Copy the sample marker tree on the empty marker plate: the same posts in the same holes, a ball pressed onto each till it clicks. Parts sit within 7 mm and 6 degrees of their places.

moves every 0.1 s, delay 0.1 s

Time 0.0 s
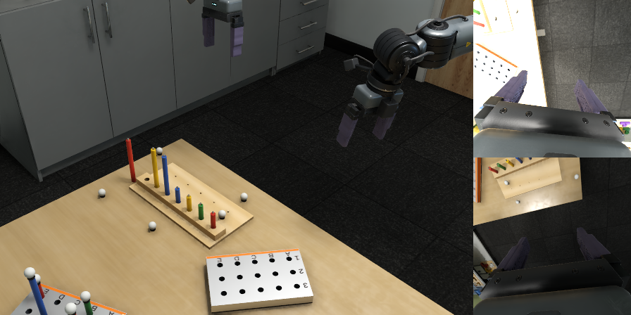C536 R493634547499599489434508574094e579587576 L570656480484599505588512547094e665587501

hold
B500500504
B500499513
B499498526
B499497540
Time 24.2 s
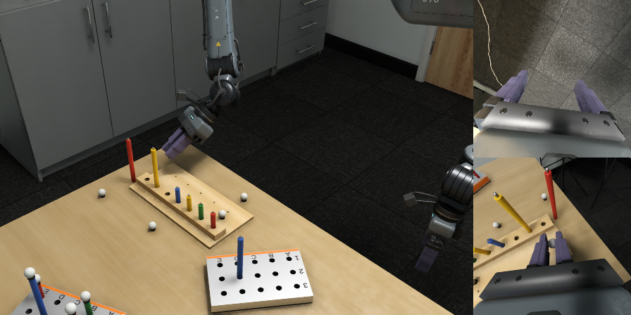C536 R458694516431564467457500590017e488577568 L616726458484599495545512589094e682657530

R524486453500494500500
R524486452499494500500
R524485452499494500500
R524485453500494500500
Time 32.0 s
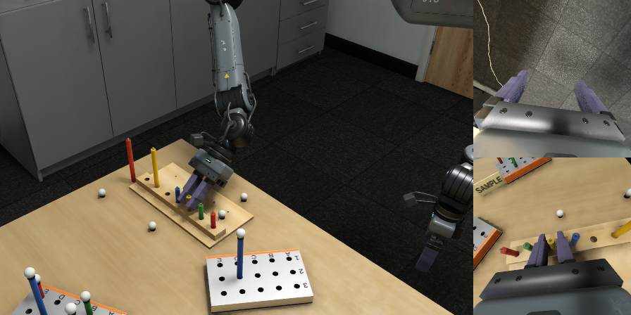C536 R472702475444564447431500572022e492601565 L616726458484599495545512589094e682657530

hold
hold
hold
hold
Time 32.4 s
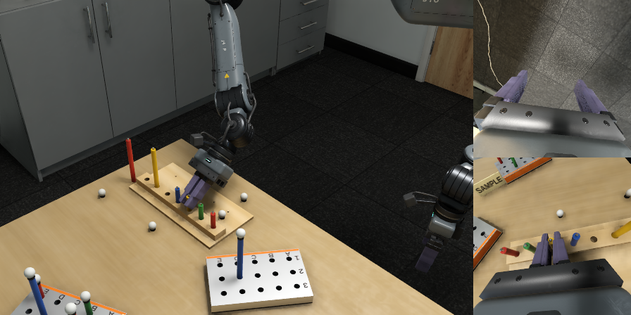C536 R472702475444564447431500572011e492601565 L616726458484599495545512589094e682657530

R500488500
R502474499
R506463495500499500500
R514458490500498500500
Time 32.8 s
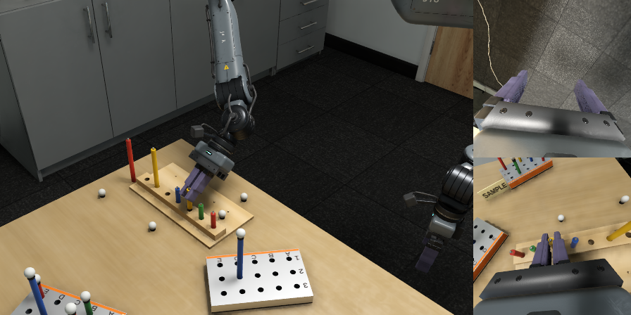C536 R473692475445564447431500572011e490592565 L616726458484599495545512589094e682657530

R525463482500498500500
R535472475500497500500
R539478471500496500500
R539482468500496500500
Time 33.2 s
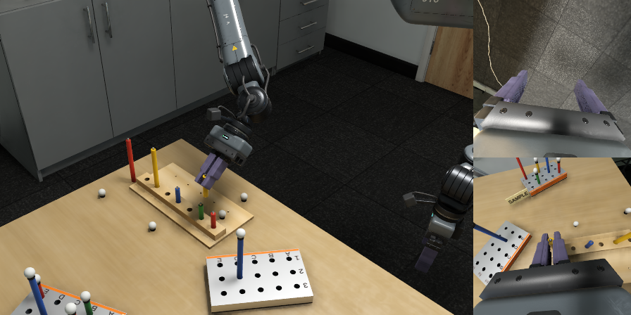C536 R485679466447564445428500569011e489588564 L616726458484599495545512589094e682657530

R536484464500496500500
R532483460500496500500
R528484457500496500500
R525485455500496500500
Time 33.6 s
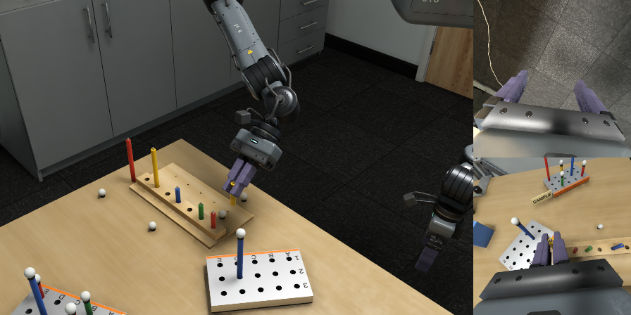C536 R502670447451564441423499564011e493605556 L616726458484599495545512589094e682657530

R522485452500496500500
R518488452500496500500
R516501454500496499500
R515517458499496500500
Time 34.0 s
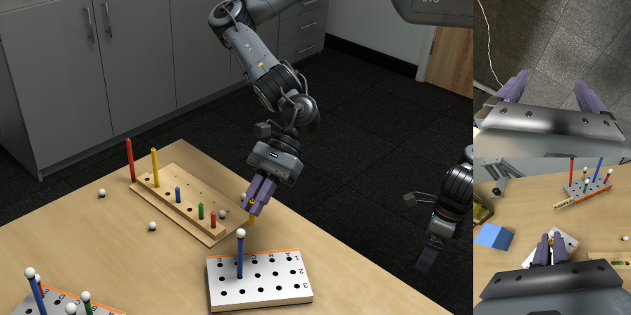C536 R509666428454564439420500560011e499616545 L616726458484599495545512589094e682657530

R512534469499496500500
R507545481500496500500
R503549491500497500500
R501546496499498500500
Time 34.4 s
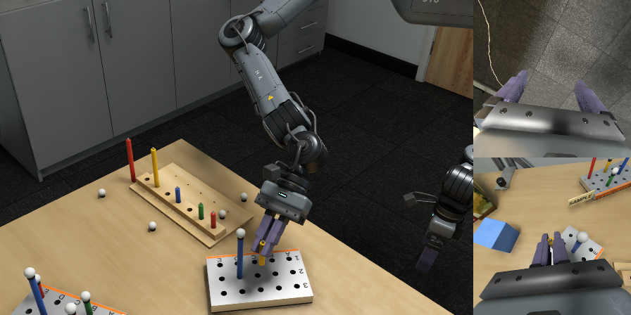C536 R514682415458564436417500555011e506621532 L616726458484599495545512589094e682657530

R500536500499498500500
R499523501
R499511502
hold
